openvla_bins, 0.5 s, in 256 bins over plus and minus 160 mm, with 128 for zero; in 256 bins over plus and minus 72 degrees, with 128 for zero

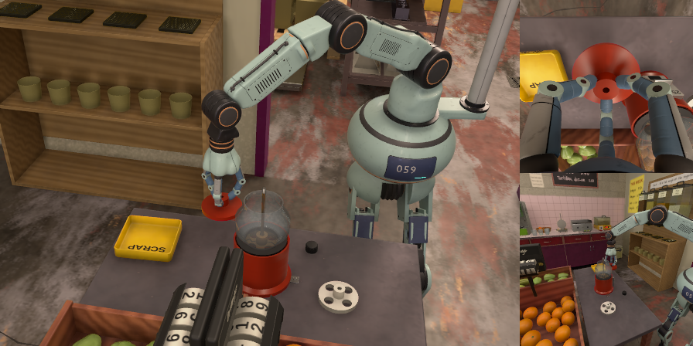R -97 60 1476, -3 82 57, 77 38 -51, 28, tips 0 -22 146, 19 11 146, -19 11 146. Camera 1786, 3 -83 -56

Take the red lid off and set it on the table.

126 186 168 127 133 131 23 128 128 128 128 128 128 128 128 128
